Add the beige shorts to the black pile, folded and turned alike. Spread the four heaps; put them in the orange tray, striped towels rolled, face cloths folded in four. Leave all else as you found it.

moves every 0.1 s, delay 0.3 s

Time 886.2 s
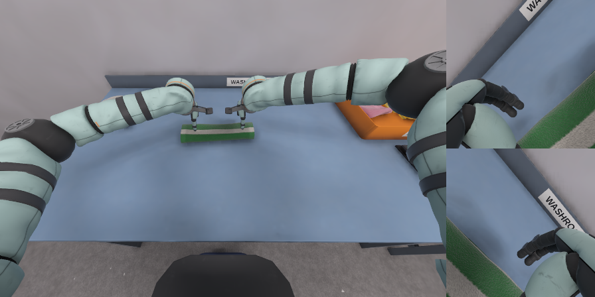C553 R517604362500600502493498600066t513500604i518578605m503578605e574531298 L471604360500600502507502400066t513500604i518422605m503422605e411558294 E500540

hold
L500498499500500500500
hold
hold
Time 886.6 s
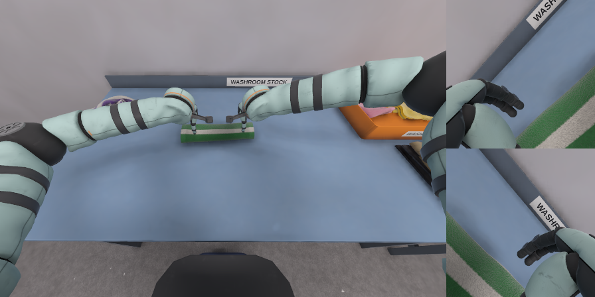C553 R518602359499599511493489599066t513500604i518578605m503578605e578528297 L472602356499599510507511401066t513500604i518422605m503422605e407559293 E500540

hold
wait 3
R501500496505500500500t500503500i500499500m501499500 L501501496505500500500t500499500i500501500m500501500
R501502492511500501500t500507500i500496500m501497500 L501502492510500501500
R501503491512500501500t500502500i500499500m500499500e504509501 L501502491512500501500
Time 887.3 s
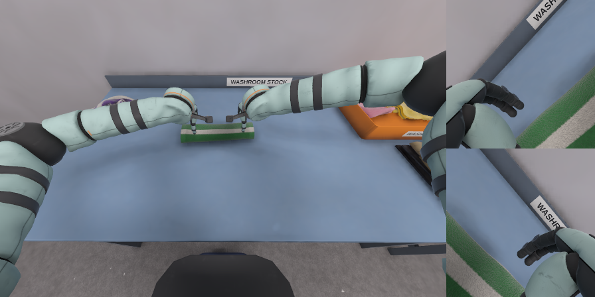C553 R518602359499599510493490599066t513500604i518578605m503578605e578528297 L471602356499599510507510401066t513500604i518422605m503422605e407558293 E500540

R500503491512500501500t500499500e503508501 L501503491513500501500t500499500
R500503491512500501500 L500504491512500501500
R501504492512500501500 L500504492512500501500
R501507493511500500500 L500506493511500501500
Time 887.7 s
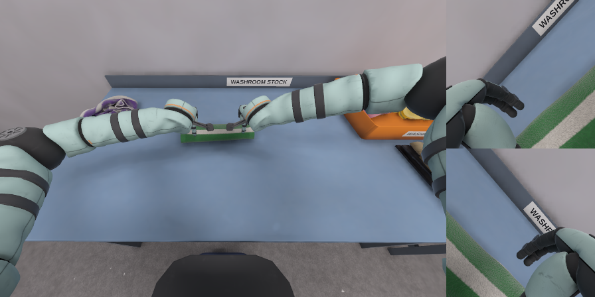C553 R518603357498597522493478597060t513504605i517576605m504577605e580530296 L472603354498597523507523403064t513499604i518422605m503422605e405561291 E500540

R501509494510500500500 L501509494509500501500
R500510494509500501500 L501510494509500500500
R500511494508500501500 L501511495509500500500e501511497
R500514497505500500500 L500514497
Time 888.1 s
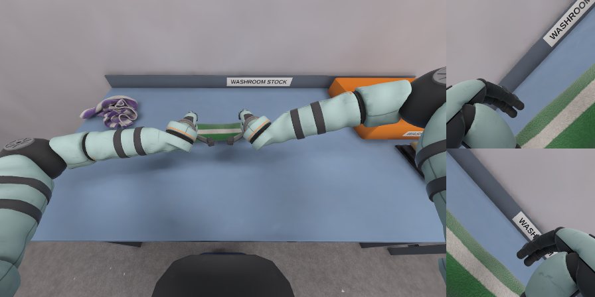C553 R518606354497592539493460592063t513502605i517577605m503577605e582536297 L472606351497592540506540409064t513499604i518422605m503423605e403567289 E500540

R500515501e494513503 L500514500
R500509501e494506502 L500509501
L500502500
R501500499
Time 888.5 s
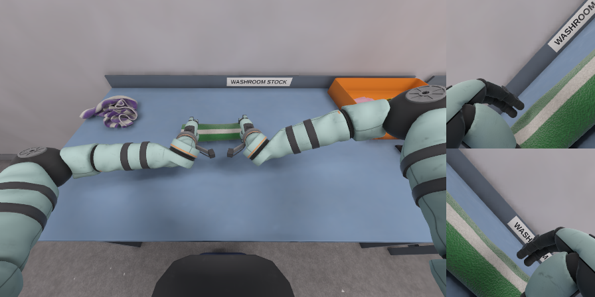C553 R518611353497587549494450587063t513502605i517577605m503577605e582544298 L472612350497587550506550413064t513499604i518422605m503423605e403572288 E500540

hold
Rt500498500
hold
L500499500t500501500
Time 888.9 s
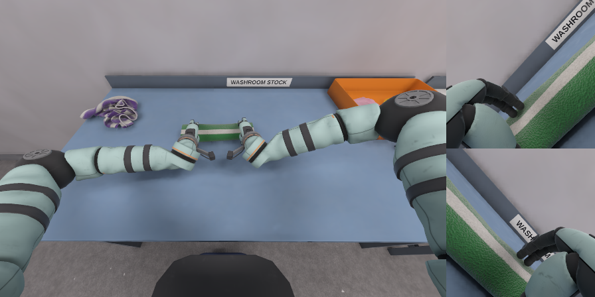C553 R518614354497587550494450587062t513503605i517577605m503577605e581545299 L472614351497587550506550413063t513498604i518422605m503423605e404574288 E500540

Rt500497500 L500499501501500500500
hold
Lt500501500
Rt500496499
hold
Rt500503500i500495500m500494500 Lt500495500i500506500m500506500
R500500500t500509500i500489500m500489500 L500500500t500489500i500512500m500511500
R500500501t500512500i500488500m500488500 L500501501t500488500i500512500m500512500
R500500501t500511500i500489500m500488500 Lt500489500i500512500m500512500
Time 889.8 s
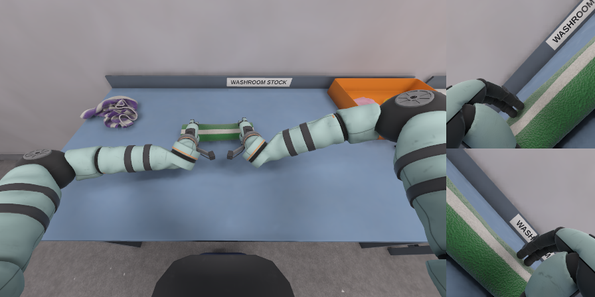C553 R518614354497587549494451587062t513502604i517577605m503577605e581545299 L472614351497587550506550414063t513499605i518422605m503423605e404574288 E500540

R500499500t500511500i500489500m500489500 L501499499t500490500i500511500m500512500
Rt500509500i500495500m500495500 L501499499t500491500i500505500m500505500
R500499500t500503500i500494500m500495500 L500499500t500497500i500505500m500505500
R500500500t500503500 Lt500496500
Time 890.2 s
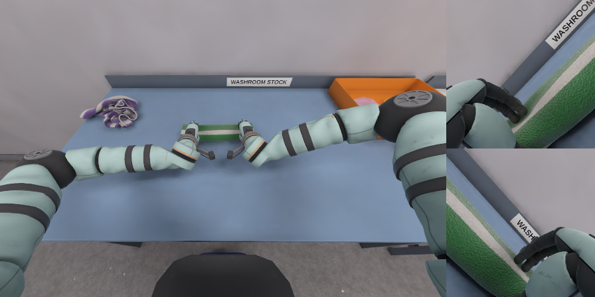C553 R518615354497587549494451587041t513512604i517566606m503566605e581546298 L472615351497587550506550414041t513488605i517434605m503434605e404574287 E500540

R500500500t500505499i500494499m500497499 L500500501t500494499i500506499m501504499
R500500501t501520494i500485495m500492497 Lt502479494i500514496m501509497
Rt503531488i499478492m501488496 L500500501t503470488i499521492m501513495
R500500500t502523491i499484494m501490497 Lt502479492i499515495m500510497
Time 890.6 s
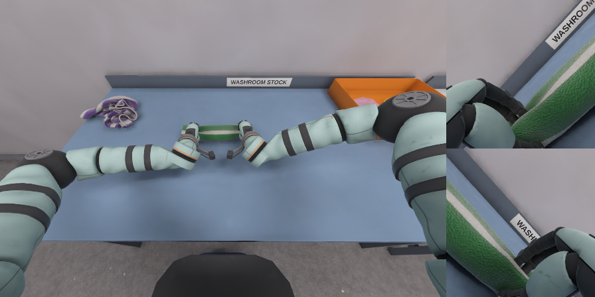C553 R518615355497587550494450587029t513519605i518560606m503560606e581546299 L472615352497586550506550414028t513482605i518441606m503440606e404574288 E500540

R500501500t501513496i500489497m500494499 L500500500t500491497i500509498m500505499
R501501500t501507498i500492498m500495499 L500500500t500496499i501506499m500503500
R501501501t500504499i500494499m500496499 L500501501t500498500i501504500m500502500
R500502502t500502500i500495500 Lt499499500
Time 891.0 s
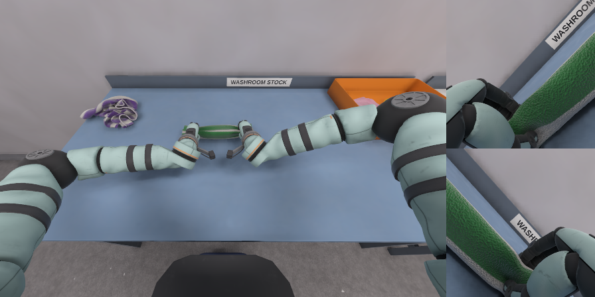C553 R518615355497587550494450587012t513530602i517553604m504555604e580546299 L472615353497586550506550414009t514469602i517448604m504447604e405574288 E500540

Rt500501501i500496500m500497500 L499501501t499500500i500503500m500502500
Rt500500501i500498500 Lt499500500i500502500
Lt499501500i500501500m500501500
L500501500t499501501
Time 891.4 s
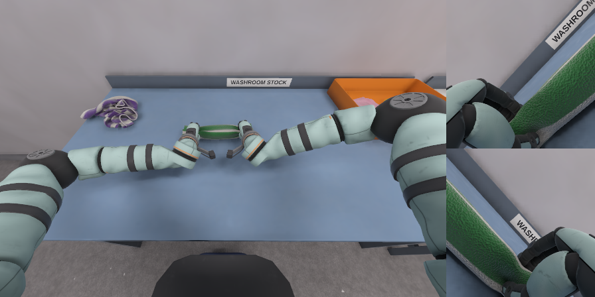C553 R518616356497587550494450586014t513528603i517553605m504555605e580547299 L472616353497586550506551414012t514472603i518448605m504447605e405574288 E500540

Rt500502500 Lt499501501
Rt500501500 Li499500500
Lt499500500
hold
Li500501500m500501500
